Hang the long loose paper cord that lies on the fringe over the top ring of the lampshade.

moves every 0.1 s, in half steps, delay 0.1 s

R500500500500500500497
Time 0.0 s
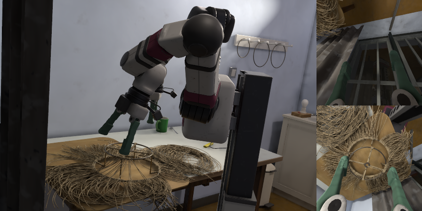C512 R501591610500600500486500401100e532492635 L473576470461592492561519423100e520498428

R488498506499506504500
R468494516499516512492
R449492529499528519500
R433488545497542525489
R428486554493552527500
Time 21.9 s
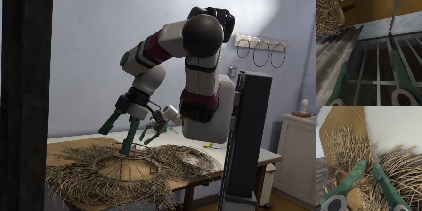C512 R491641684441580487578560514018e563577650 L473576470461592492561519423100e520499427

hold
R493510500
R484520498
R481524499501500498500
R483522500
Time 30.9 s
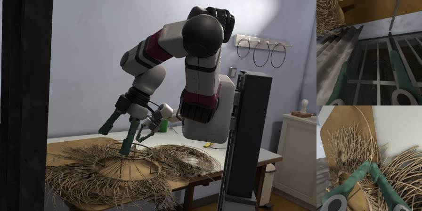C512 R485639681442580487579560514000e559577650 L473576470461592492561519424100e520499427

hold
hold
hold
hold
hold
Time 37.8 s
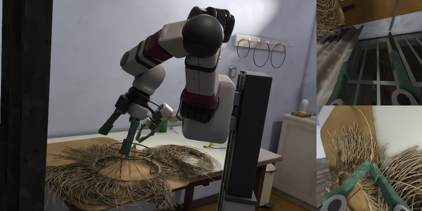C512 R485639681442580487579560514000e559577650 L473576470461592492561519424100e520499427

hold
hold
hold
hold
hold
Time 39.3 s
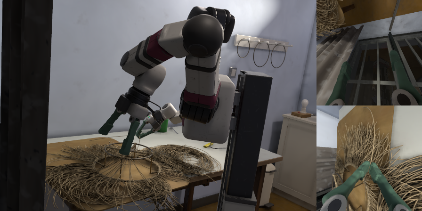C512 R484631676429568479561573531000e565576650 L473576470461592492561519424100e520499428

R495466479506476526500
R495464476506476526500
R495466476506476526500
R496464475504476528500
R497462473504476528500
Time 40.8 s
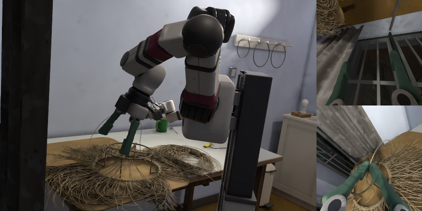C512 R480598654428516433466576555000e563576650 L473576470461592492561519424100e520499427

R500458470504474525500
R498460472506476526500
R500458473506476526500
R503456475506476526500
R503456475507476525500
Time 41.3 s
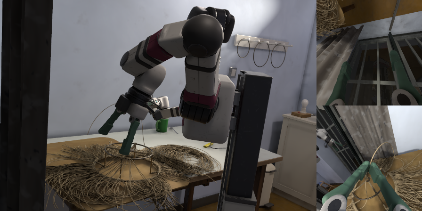C512 R480586646443504418436561547000e557576651 L473576470461592492561519424100e520499427

R503456475507476525500
R503456475506476526500
R503452475503476527500
R503452475504476525500
R501452481505482521500
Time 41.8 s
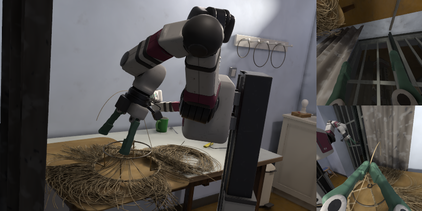C512 R482574639463498407414540533000e550575653 L473576470461592492561519423100e520499427

R501452488502488514500
R503454492501492508500
R501456496
R500456500
R500456500
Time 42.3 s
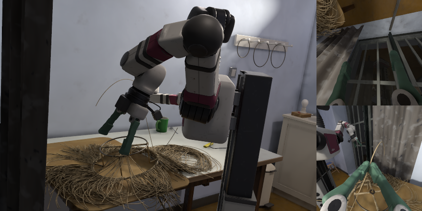C512 R482561636472497404408531526000e547570655 L473576470461592492561519424100e520499427

R500456500
R500454500
R498454499
R498460499
R501474498
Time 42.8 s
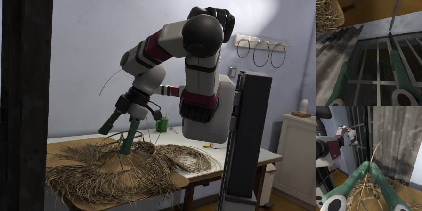C512 R482549636472497404409531526000e548561658 L473576470461592492561519424100e520499427

hold
R500498500
R500500500500500500500
hold
hold
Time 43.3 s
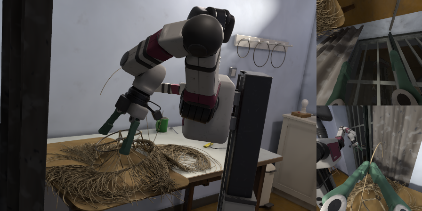C512 R482547636472497404408531526000e549559658 L473576470461592492561519423100e520499427

hold
hold
hold
hold
hold
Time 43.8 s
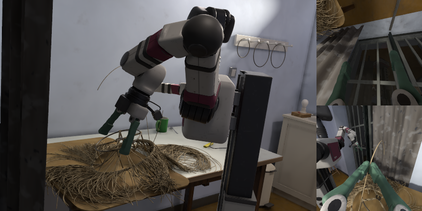C512 R482547636472497404408531526000e549559658 L473576470461592492561519423100e520499427

hold
hold
hold
hold
hold
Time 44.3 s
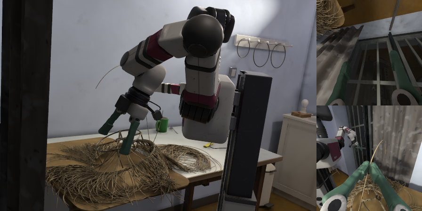C512 R482547636472497404408531526000e549559658 L473576470461592492561519424100e520499427

hold
hold
hold
hold
hold
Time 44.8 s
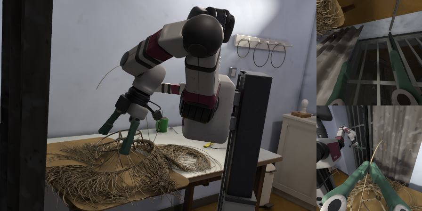C512 R482547636472497404408531526000e549559658 L473576470461592492561519424100e520499427

hold
hold
hold
hold
hold
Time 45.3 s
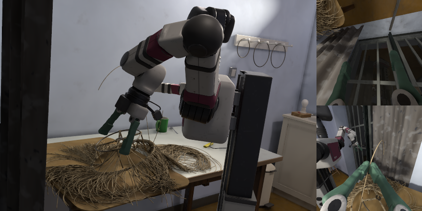C512 R482547636472497404408531526000e549559658 L473576470461592492561519423100e520499427

hold
hold
hold
hold
hold
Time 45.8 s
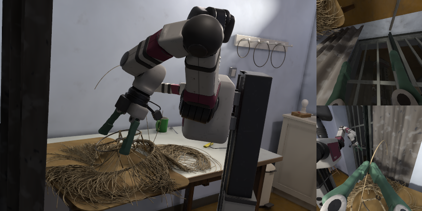C512 R482547636472497404408531526000e549559658 L473576470461592492561519423100e520499427

hold
hold
hold
hold
hold
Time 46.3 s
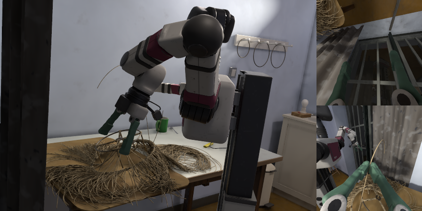C512 R482547636472497404408531526000e549559658 L473576470461592492561519423100e520499427

hold
hold
hold
hold
hold
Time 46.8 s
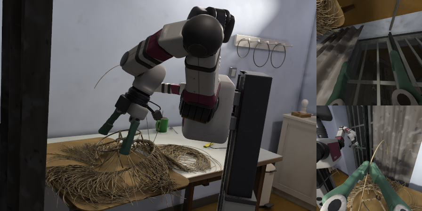C512 R482547636472497404408531526000e549559658 L473576470461592492561519423100e520499427

hold
hold
hold
hold
hold
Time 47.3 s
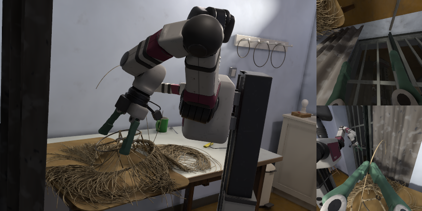C512 R482547636472497404408531526000e549559658 L473576470461592492561519423100e520499427

hold
hold
hold
hold
hold
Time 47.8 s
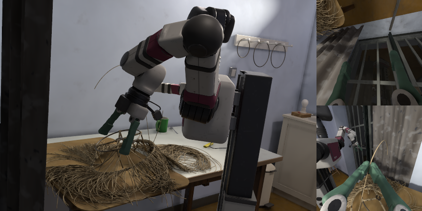C512 R482547636472497404408531526000e549559658 L473576470461592492561519423100e520499427

hold
hold
hold
hold
hold
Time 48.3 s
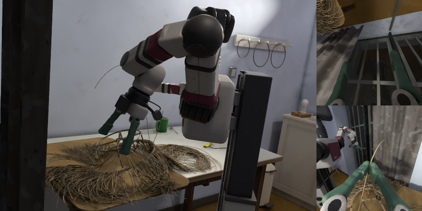C512 R482547636472497404408531526000e549559658 L473576470461592492561519423100e520499427

hold
hold
hold
hold
hold
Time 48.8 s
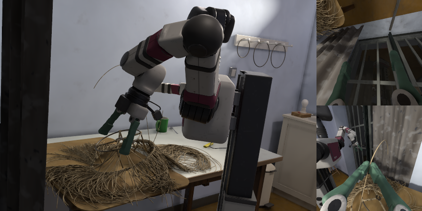C512 R482547636472497404408531526000e549559658 L473576470461592492561519423100e520499427

hold
hold
hold
hold
hold
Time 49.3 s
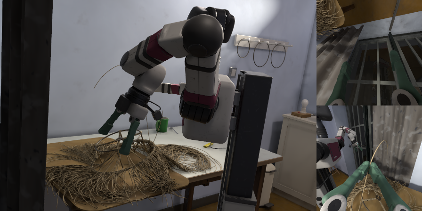C512 R482547636472497404408531526000e549559658 L473576470461592492561519423100e520499427

hold
hold
hold
hold
hold
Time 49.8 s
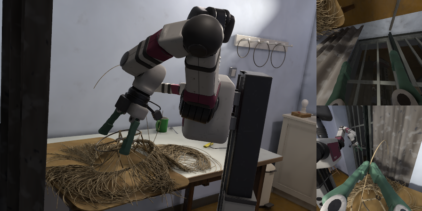C512 R482547636472497404408531526000e549559658 L473576470461592492561519423100e520499427

hold
hold
hold
hold
hold
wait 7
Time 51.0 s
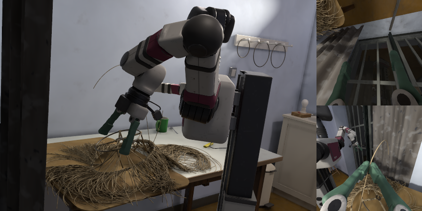C512 R482547636472497404408531526000e549559658 L473576470461592492561519423100e520499427

hold
hold
hold
hold
hold
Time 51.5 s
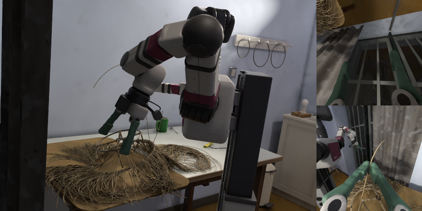C512 R482547636472497404408531526000e549559658 L473576470461592492561519423100e520499427

hold
hold
hold
hold
hold
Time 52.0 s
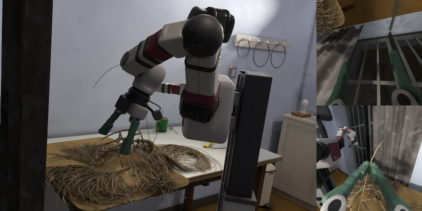C512 R482547636472497404408531526000e549559658 L473576470461592492561519423100e520499427

hold
hold
hold
hold
hold
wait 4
